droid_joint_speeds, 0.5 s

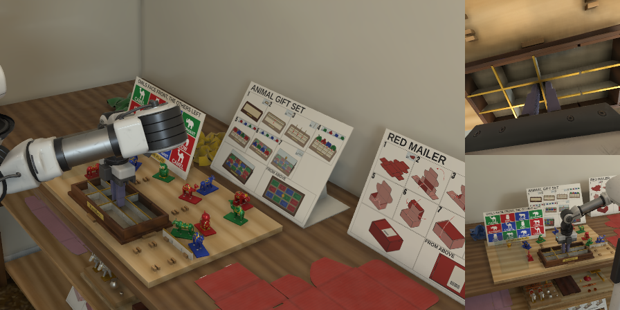R joints 36 107 -106 123 -84 68 83, 617 154 49, 1 0 -100, 1 -100 0, 14. Torso joints 607. Base. Camera -77 -1132 913, 58 68 -44, 78 -62 5

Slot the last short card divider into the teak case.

[0.03, 0.04, 0.07, 0.01, 0.07, 0.03, -0.03, 0.87, 0.000, 0.000, 0.000, 0.000]
